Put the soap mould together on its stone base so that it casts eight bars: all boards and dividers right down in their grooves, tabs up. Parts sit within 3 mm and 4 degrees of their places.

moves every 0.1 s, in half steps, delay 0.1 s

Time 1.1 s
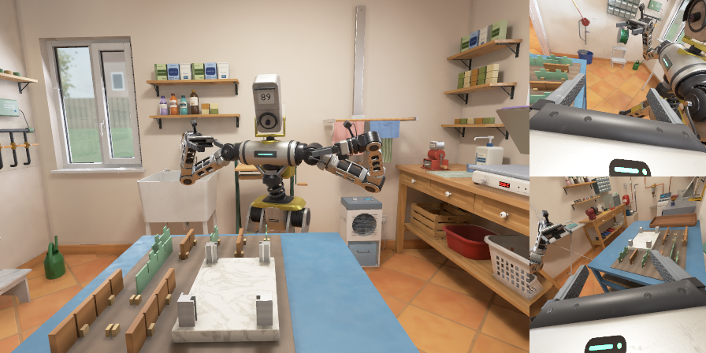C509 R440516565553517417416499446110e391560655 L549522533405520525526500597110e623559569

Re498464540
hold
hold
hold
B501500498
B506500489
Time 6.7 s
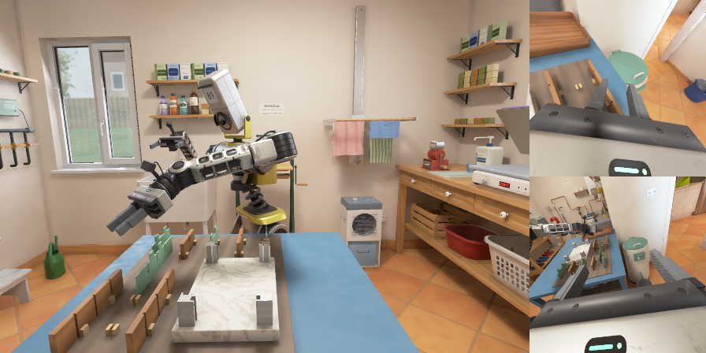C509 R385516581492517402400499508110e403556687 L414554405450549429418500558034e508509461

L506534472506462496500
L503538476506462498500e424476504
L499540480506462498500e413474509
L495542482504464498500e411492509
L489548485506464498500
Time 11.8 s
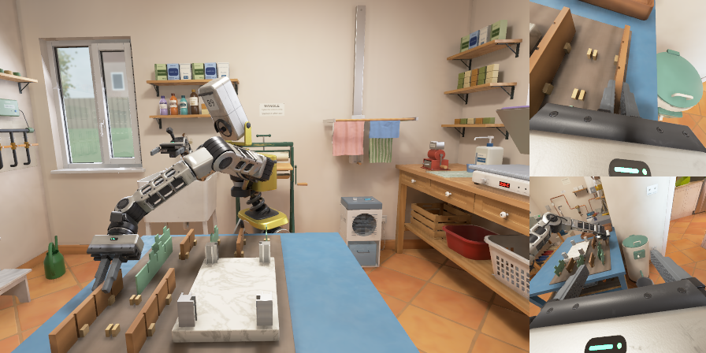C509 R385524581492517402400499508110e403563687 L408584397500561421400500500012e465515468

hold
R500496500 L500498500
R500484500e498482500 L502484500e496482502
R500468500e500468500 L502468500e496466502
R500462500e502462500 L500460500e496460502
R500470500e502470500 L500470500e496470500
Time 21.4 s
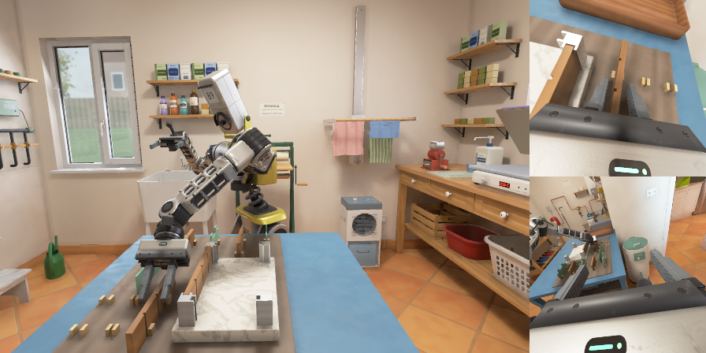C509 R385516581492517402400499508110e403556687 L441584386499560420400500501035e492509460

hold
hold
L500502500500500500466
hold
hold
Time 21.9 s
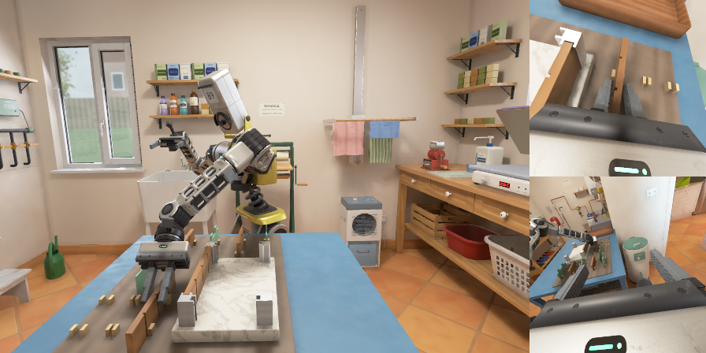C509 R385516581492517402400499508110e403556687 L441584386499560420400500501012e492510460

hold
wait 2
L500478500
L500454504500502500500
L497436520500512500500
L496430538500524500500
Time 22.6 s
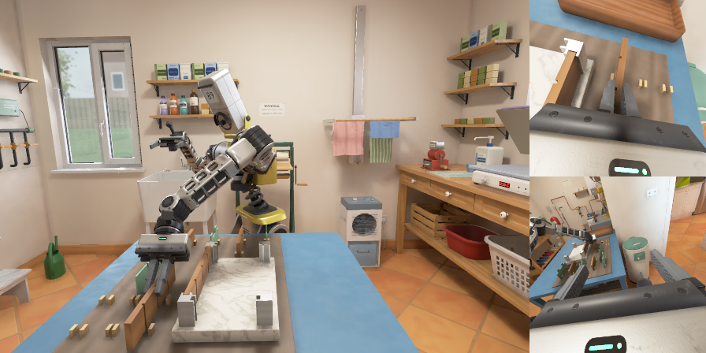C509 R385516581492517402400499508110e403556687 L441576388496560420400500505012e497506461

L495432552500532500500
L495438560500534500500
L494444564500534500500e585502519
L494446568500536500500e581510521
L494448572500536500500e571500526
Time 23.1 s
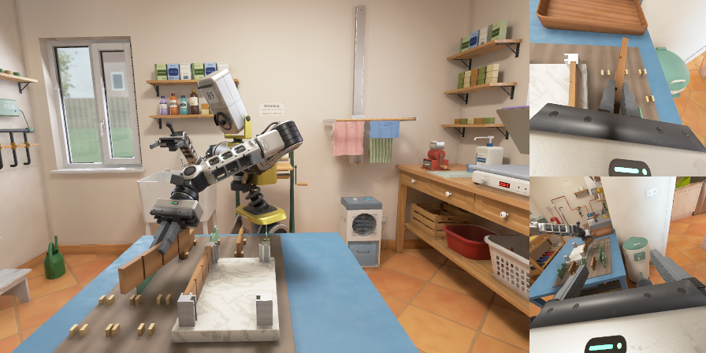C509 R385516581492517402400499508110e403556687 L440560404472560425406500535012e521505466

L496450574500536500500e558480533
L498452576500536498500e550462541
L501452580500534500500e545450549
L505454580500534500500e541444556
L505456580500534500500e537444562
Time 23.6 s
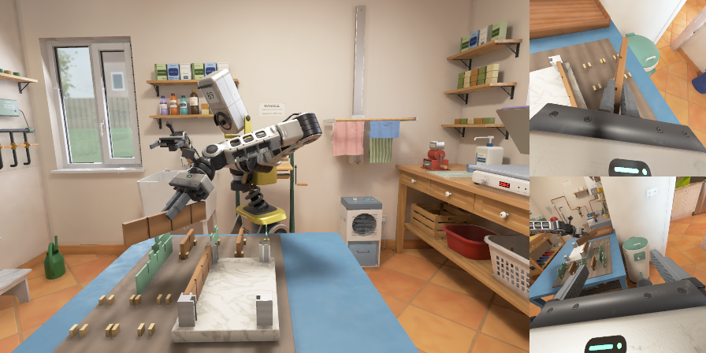C509 R385516581492517402400499508110e403556687 L439547425449560438423500564012e534495478

L506462570500528500500
L507470558500522500500
L504482534500514500500
hold
hold
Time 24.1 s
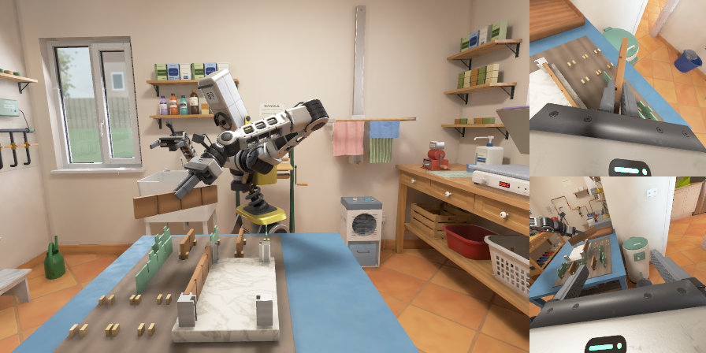C509 R385516581492517402400499508110e403556687 L440540437439560448435500576012e540487488

hold
L500498500
B500500496
B500500491
B500500491
B499500495
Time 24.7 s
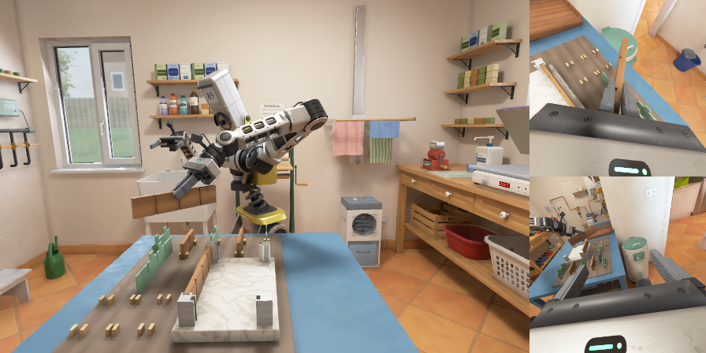C509 R385516583491517402400499509110e405556688 L438540438438560449436500577012e538487487

B496500496
B492500492
B489500487
B485500482
B481500478
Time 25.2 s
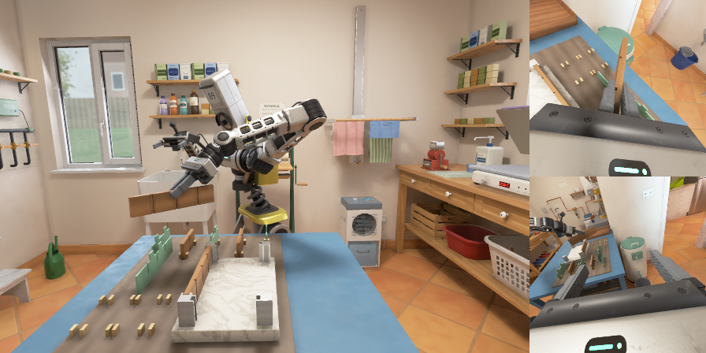C509 R388516588488517402401499513110e413556693 L436540441437560451439500579012e538487487

B477501473
L500498502 B473501469
B470501465
B466501460
R500500502 B463502456
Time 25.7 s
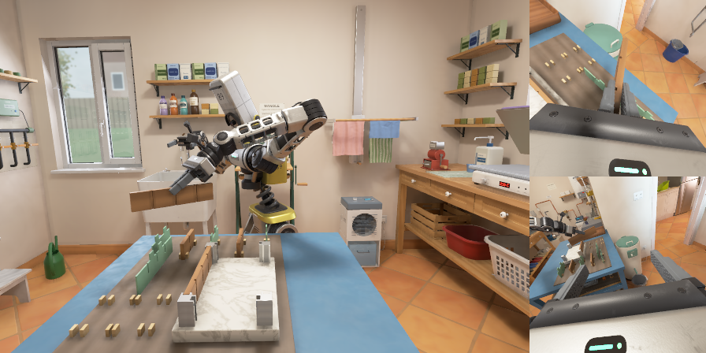C509 R401516604476517404403499524110e440556707 L432540453432560458448500585012e538487487

B460502452
L500500500 B457502449
B453502445
B450502441
L502498500 B447503438
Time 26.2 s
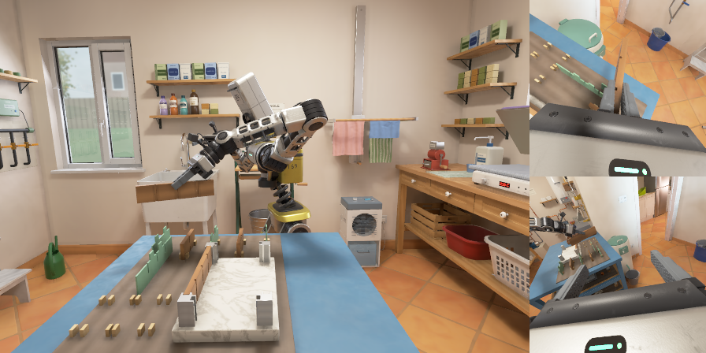C509 R427516628459517411409499542110e486556722 L429540474425560472465500594012e539487487

R502500500 B445504435
B443504432
B440504429
L500500502 B438504427
B436504424
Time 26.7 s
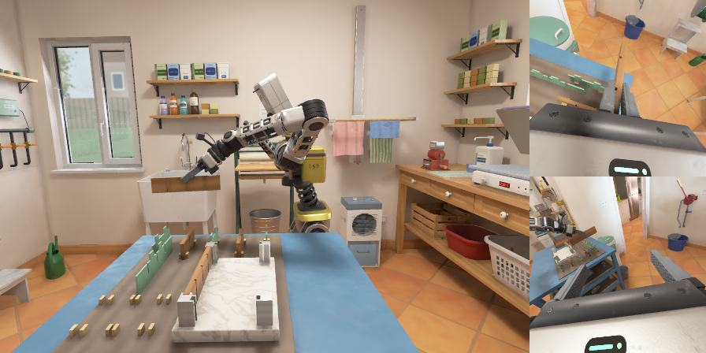C509 R468516652437517424423500564110e550556727 L430540502420560492490500600012e541487486

B434505422
R500500500 B432505420
B430505418
L500498498500502500500 B429505416
B428506415
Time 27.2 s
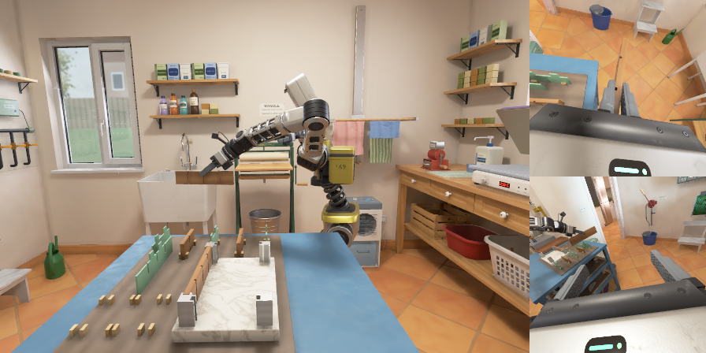C509 R523516665418517446445499584110e624556712 L442540534421560516520500598012e542487485

B428506414
B427506413
L500500500 B426506413
B426506413
B426506412
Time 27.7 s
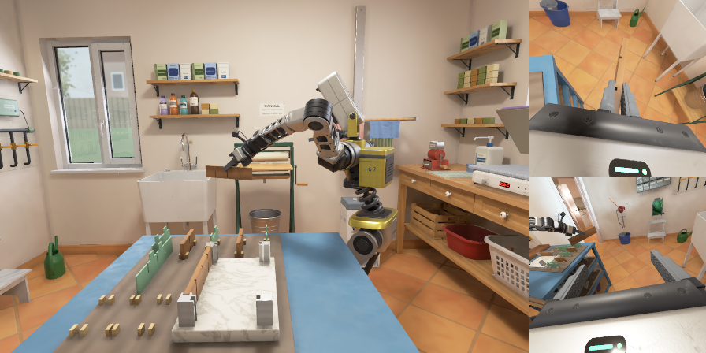C509 R583516661405517475475500597110e694556672 L464540562431560541551500586012e544487484

B426506412
B427506413
B427506414
B428505414
B429505415
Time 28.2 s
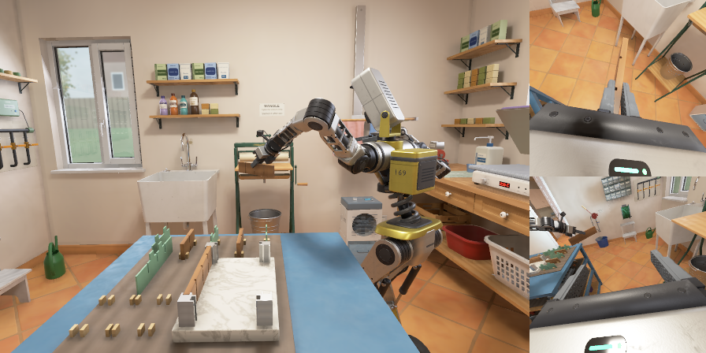C509 R638516637402517508508499600110e748556612 L494540582448560561576500565012e544487482

B430505417
B431505419
L500500498 B432505420
B434505422
B436505424
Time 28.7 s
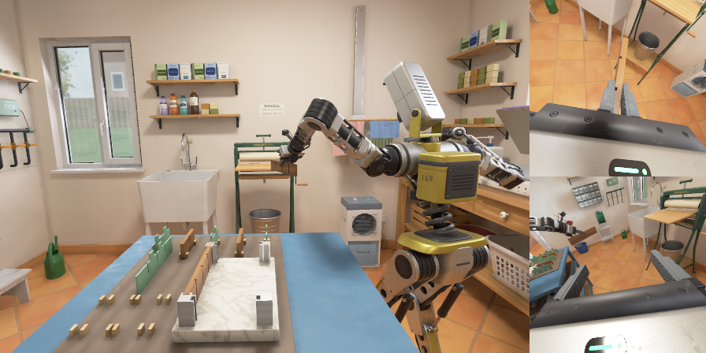C509 R681516599409517537538499593110e778556543 L527540591469560574592500538012e544487481

B438504427
B440504430
B443503433
L498500500 B446503435
B448503438
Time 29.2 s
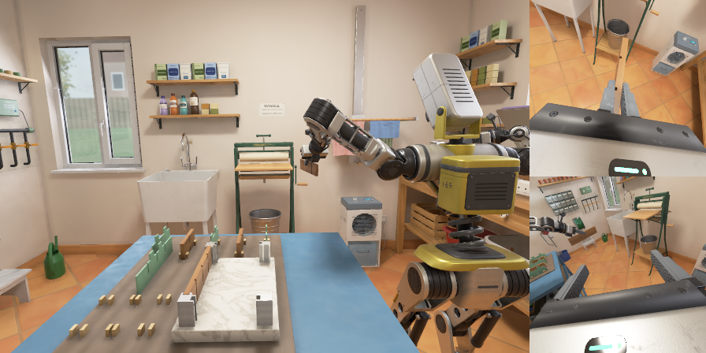C509 R707516556422517560561499579110e786556479 L557540590490560580599500513012e544487479

B451503442
B454502446
B457502449
L500500500 B460502453
B464501457
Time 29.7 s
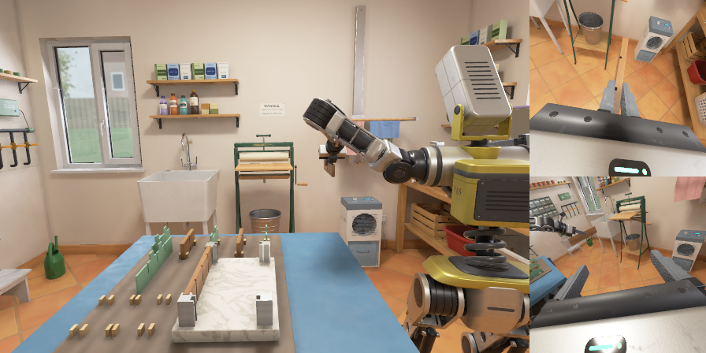C509 R719516520436517575576499565110e780556429 L579540584506560580600500492012e544487478

R498500502 L498500500 B467501461
B471501465
B474501470
B478500474
L500500500 B482500478
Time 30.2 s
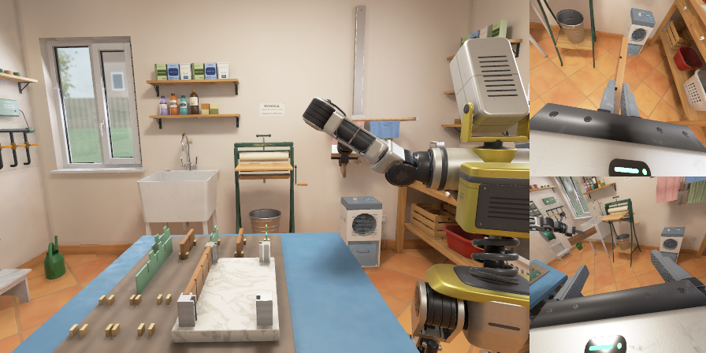C509 R723516496447517583584499554110e772556399 L592540577517560578598500478012e543487477

L500500500500498500500 B486500483
R500500502 L498500500 B489500488
B493500492
R500500502
hold
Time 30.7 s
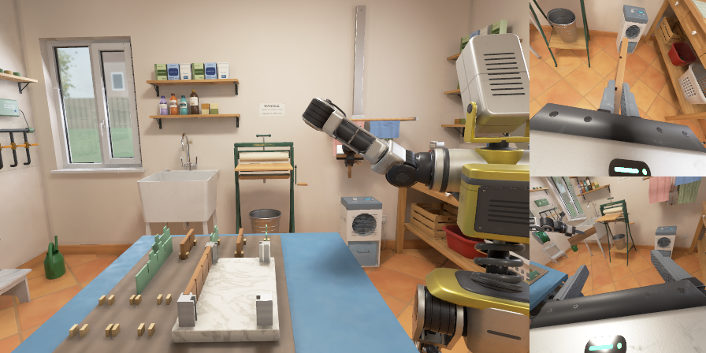C509 R723516486451517585587499550110e768556389 L596540574520560578597500474012e543487477

hold
hold
hold
B499500502
B494500510
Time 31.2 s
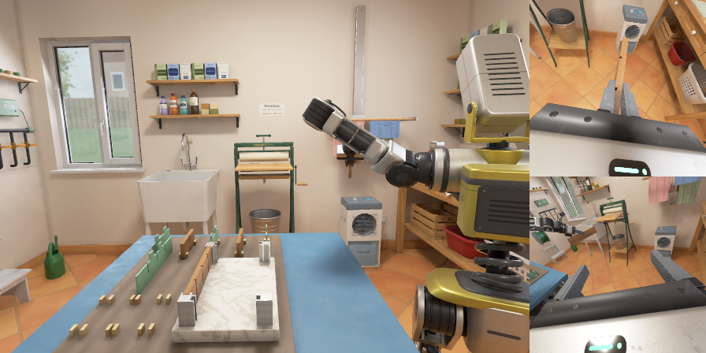C509 R723516487451517585587499550110e768556390 L596540574520560578597500475012e543487476

B487500522
L496498496 B480499535
B474499546
R498500500 B468499555
B463498563
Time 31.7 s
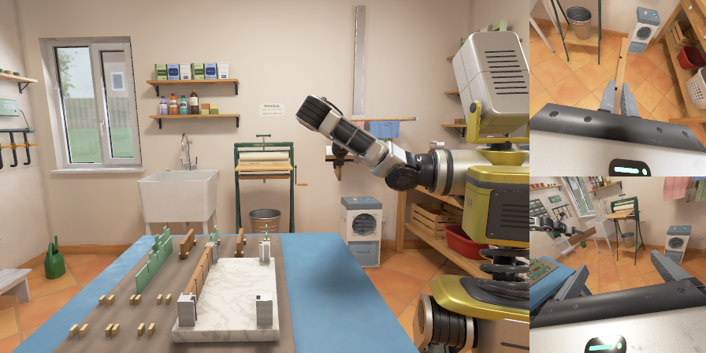C509 R710516486439517578579500562110e769555396 L572540555509560580599500488012e533487450

L498500498 B459497570
L498498498 B457497575
B456497577
R500500500 B456497578
L500500500500498500500 B456497576
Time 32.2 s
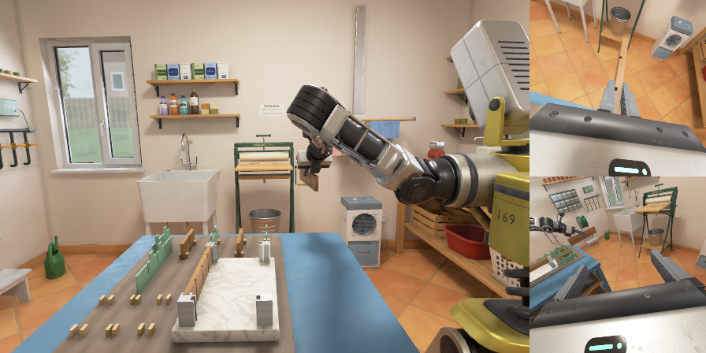C509 R685516479420517558558499581110e766555409 L533540506487560579599500516012e525487395

B459497572
L502500500 B462497566
B466498559
B472499550
L502500502 B478499539
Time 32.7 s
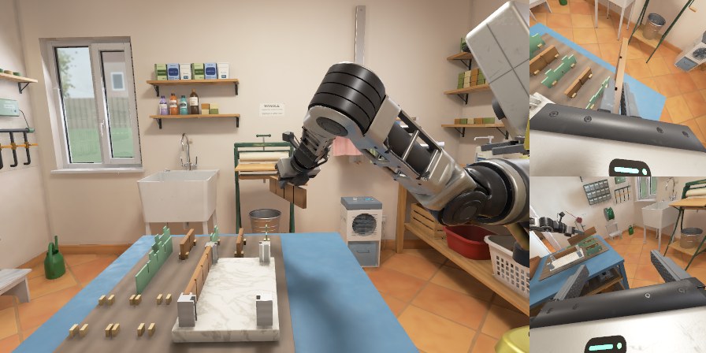C509 R666516467409517537538499593110e762555418 L512540458468559574592500540012e531487348

B484499527
R504500502 B491500515
L502500504
hold
L500500502
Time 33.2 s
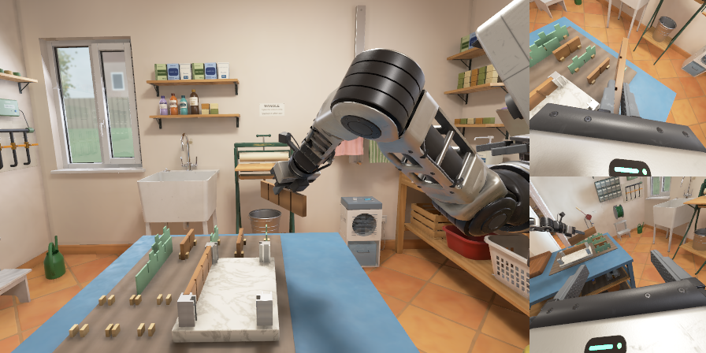C509 R663516464407517532533499594110e761556420 L510540447464560572590500544012e533488339

L500498498500502500500
hold
hold
L500498500
hold
hold
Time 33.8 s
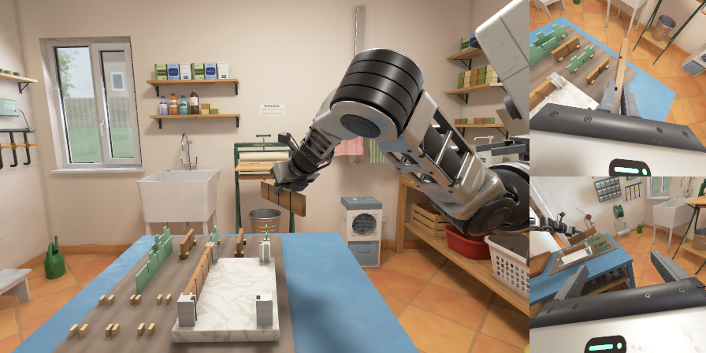C509 R663516464407517532533499594110e761555420 L510540447465560572590500544012e533487338

hold
L495510480500508500500
L490522459500514500500
L487526445500518500500e532496460
L483528441500518500500e519528445
L481530439500520502500
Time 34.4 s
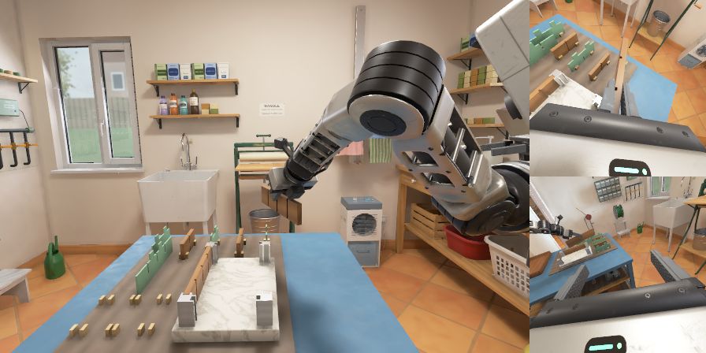C509 R663516464407517532533499595110e761555420 L507545438473560575594500534012e539489329

L484534435500522502500e504588428
L484536433498524502500e512586435
L484538431498526500500e517586443
L482544425498528500500
L484544429500526502500
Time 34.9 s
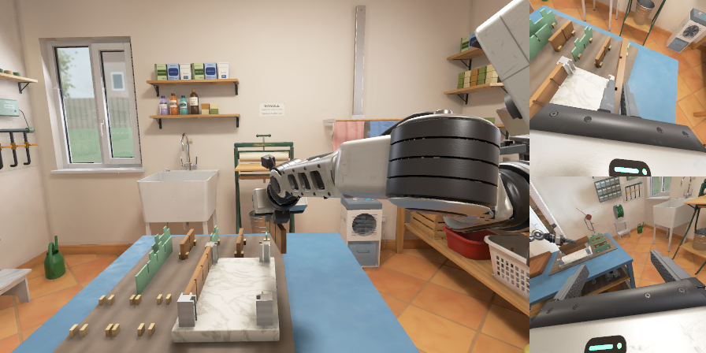C509 R663516464407517532533499595110e761556420 L503554420489560579599500513012e542513312

L487542441500522502500
L492534461500514502500
L495520484
L498510496
L500504500498500500500
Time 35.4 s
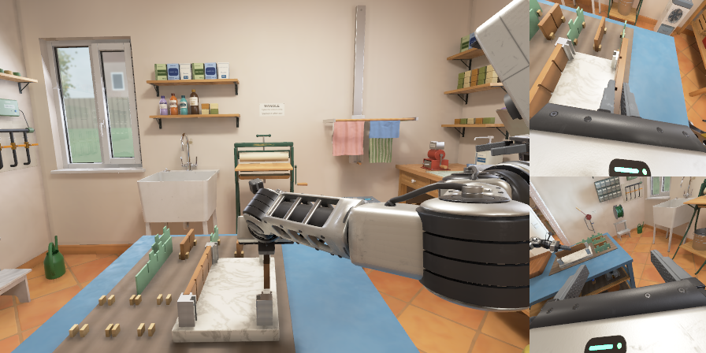C509 R663516464407517532533499594110e761555420 L500563409500559581600501500012e544522308

hold
hold
hold
L500500500
L500502502
L500504502
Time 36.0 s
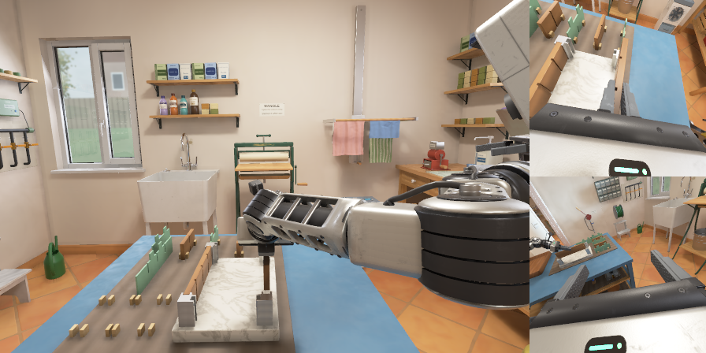C509 R663516464407517532533499594110e761555420 L500564409500560580600501500012e544522309

L498508502
L498510500
L500510500
L502510500
L500510500
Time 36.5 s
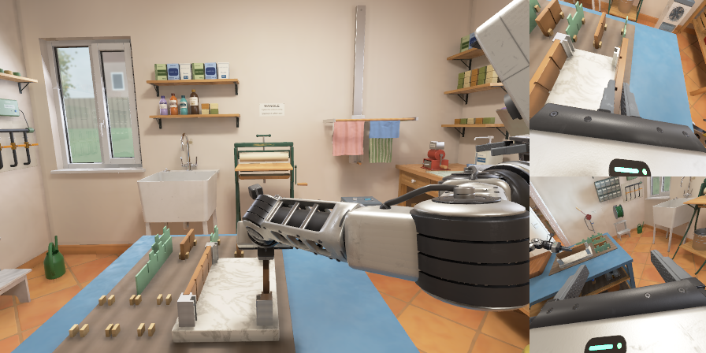C509 R663516464407517532533499594110e761555420 L500566409500560580600501500012e544522309

L500510500
L500510500
L500510500
L500510500
L500510500
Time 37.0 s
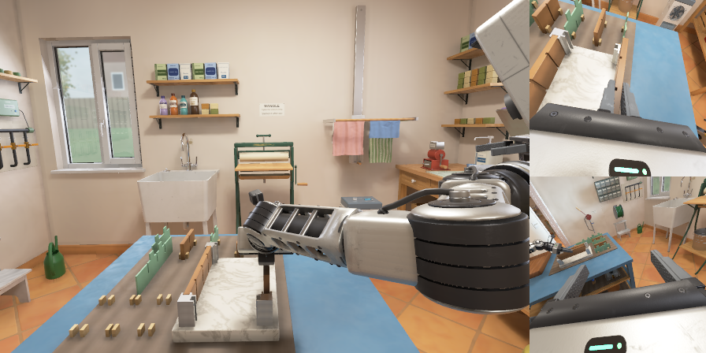C509 R663516464407517532533499594110e761555420 L500569409500560580600501500012e543523309

L500512500
L500512500
L500510500
L500510498
L500510500
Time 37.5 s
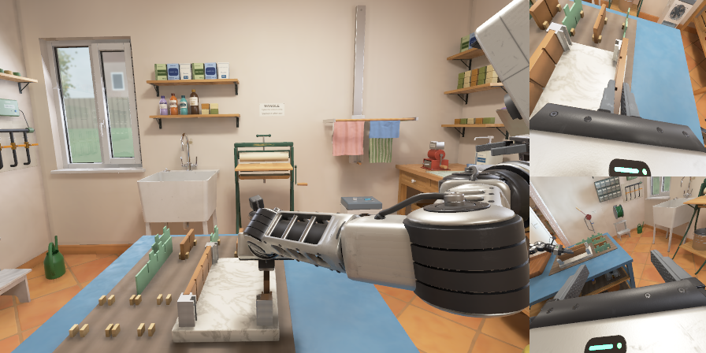C509 R663516464407517532533499594110e761555420 L500572409500560580600501500012e543524309

L500510500
L500510500
L500510500
L500510500
L500510500
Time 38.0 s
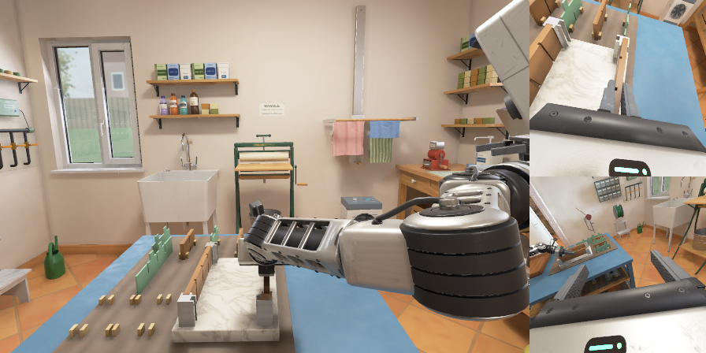C509 R663516464407517532533499594110e761555420 L500575409500560580600501500012e542525309

L500510500
L500510500
L500510500
L500510498
hold
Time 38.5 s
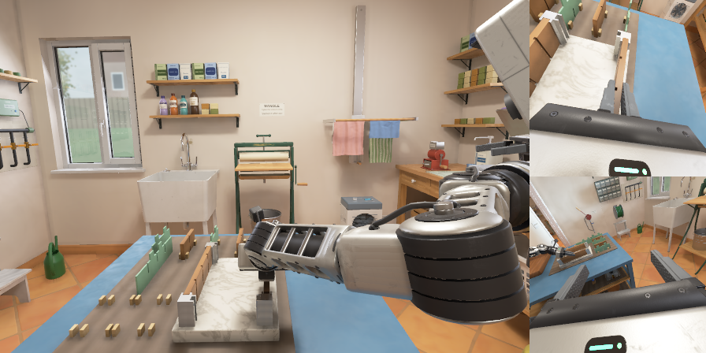C509 R663516464407517532533499594110e761555420 L500578409500560580600501500012e542526310

L500502500
hold
hold
L500502500500500500522
hold
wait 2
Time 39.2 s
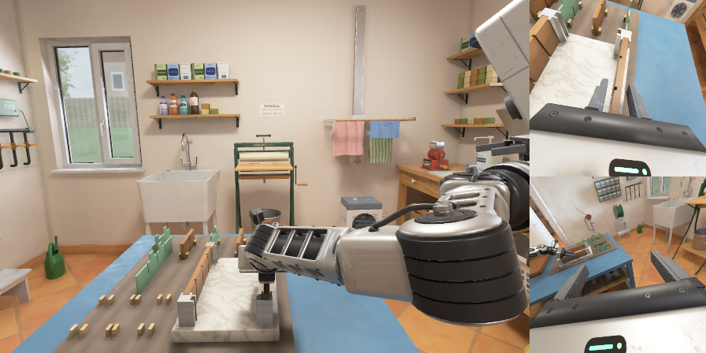C509 R663516464407517532533499594110e761555420 L500578409500560580600501500034e542526310

L500484500
L500456500
L493446520
L481454559
L471472590e434494560
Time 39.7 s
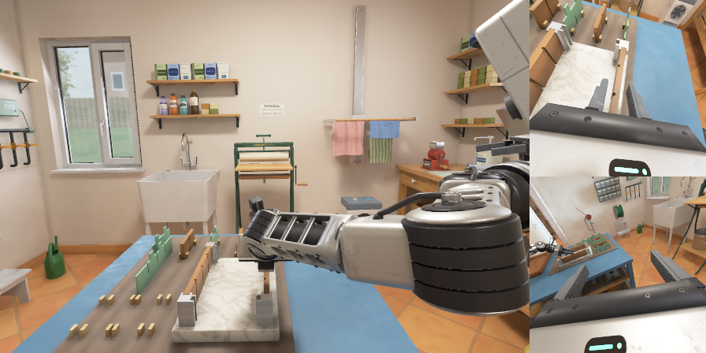C509 R663516464407517532533499594110e761555420 L499570412499560580600501500034e539522313

L466488604
L464498606500500500500
L466504606
L464506606
L464510604
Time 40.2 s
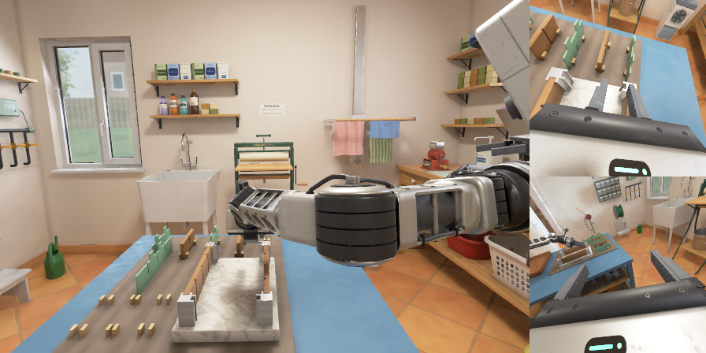C509 R663516464407517532533499594110e761555420 L490568440501560580600500499034e521524336

L464514604498500500500
L466518602
L469522590
L474526573
L481524551500498502500
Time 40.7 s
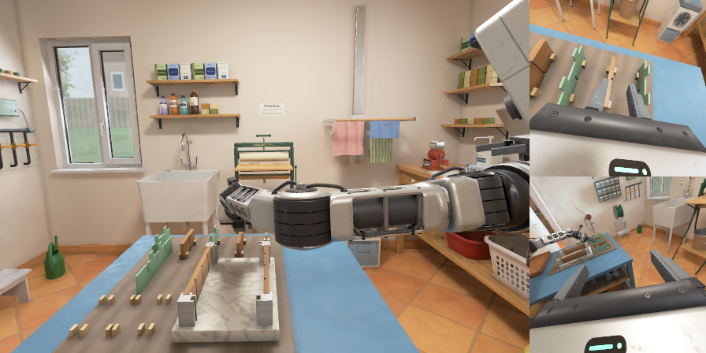C509 R663516464407517532533499594110e761555420 L481572467501561579600499499034e513532361

L489518525
L494510508
hold
hold
hold
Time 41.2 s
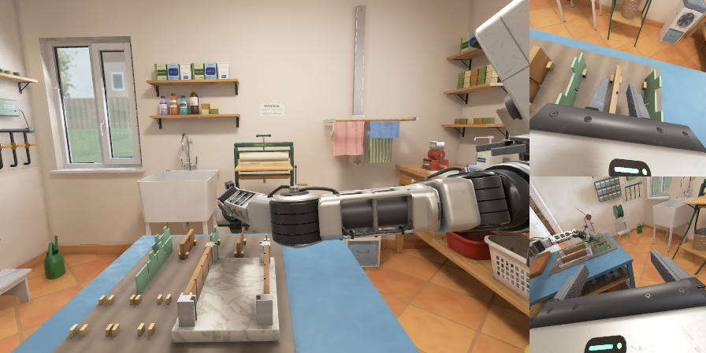C509 R663516464407517532533499594110e761555420 L479576472500561579600500499034e513533365

L500516504
L499532510498500500500
L499540510
L500536506
L500526500
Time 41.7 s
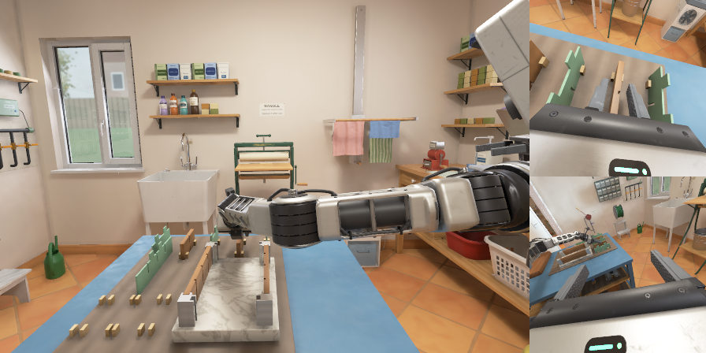C509 R663516464407517532533499594110e761555420 L479583474500562579600500499034e513536368

L500516500
L500508500
hold
hold
L500500500500500500466
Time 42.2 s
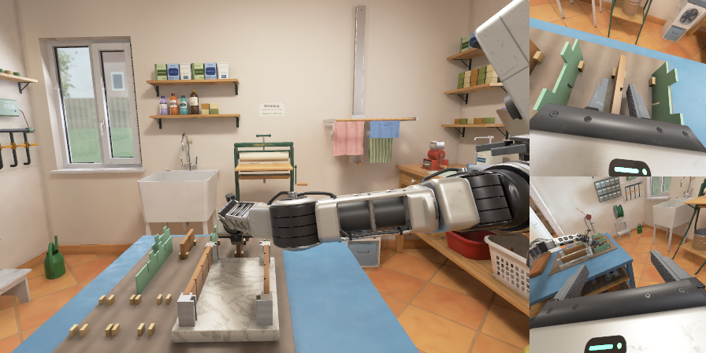C509 R663516464407517532533499594110e761555420 L479585474500562579600500499034e513536369

hold
hold
hold
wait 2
L500478498
L500454492500498500500
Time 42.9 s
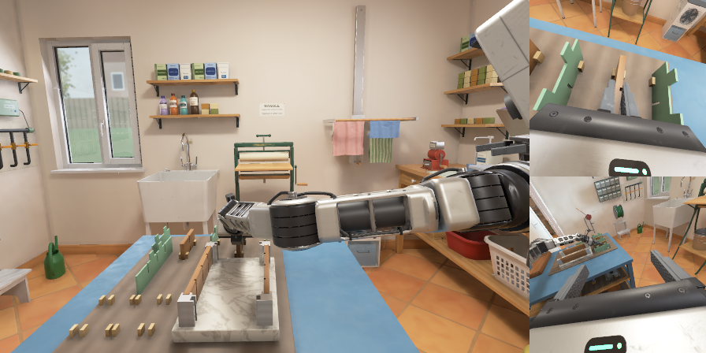C509 R663516464407517532533499594110e761555420 L479584474501562579600500499012e513536368

L500444460500492500500
L500452426500486500500
L499460404500480500500
L500466398500476500500
L500472396500470500500e532468398
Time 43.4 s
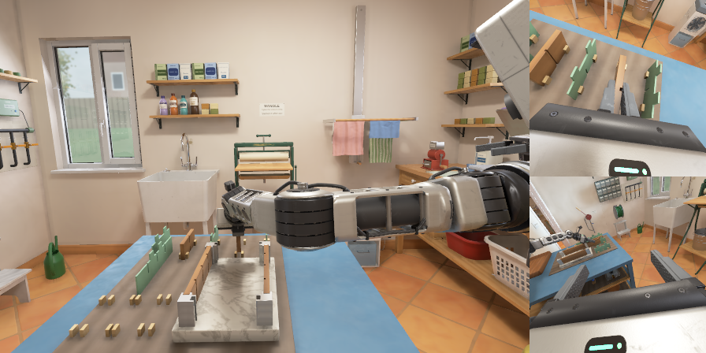C509 R663516464407517532533499595110e761555420 L479572454488562578599501515012e516527347

L500476396500466500500
L498478400500464498500
L497482406500464498500
L497484414500464500500e546470436
L497486418500462500500e543478448
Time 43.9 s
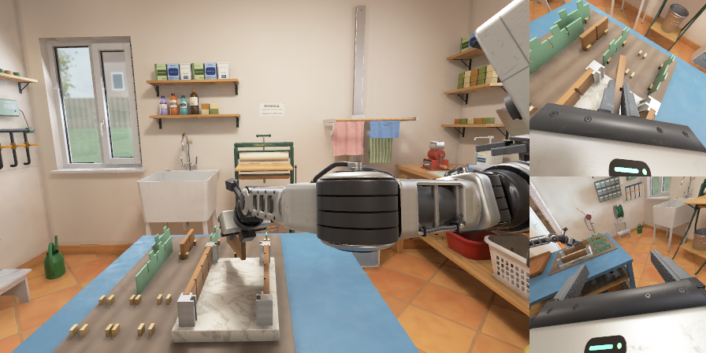C509 R663516464407517532533499594110e761555420 L479566428463562570589501546012e528518325

L496486422500462498500e543488450
L496488426500462498500e541494456
L496490430500462500500
L496492432500462500500
L496492434500462500500
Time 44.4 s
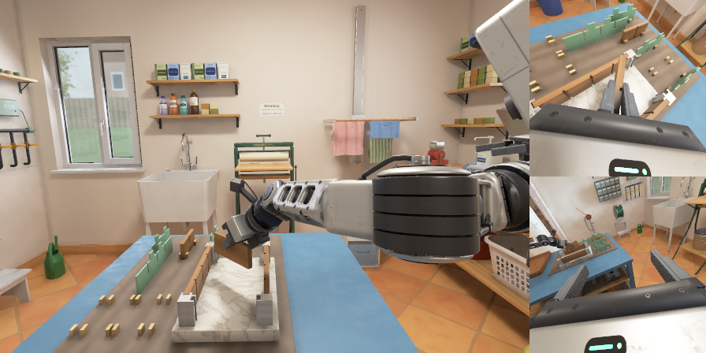C509 R663516464407517532533499594110e761555420 L478563408442562553567501574012e539516314

L498494434500462500500
L498494436500462500500
L500494438500462500500
L499496440500462500500
L499496442500462500500
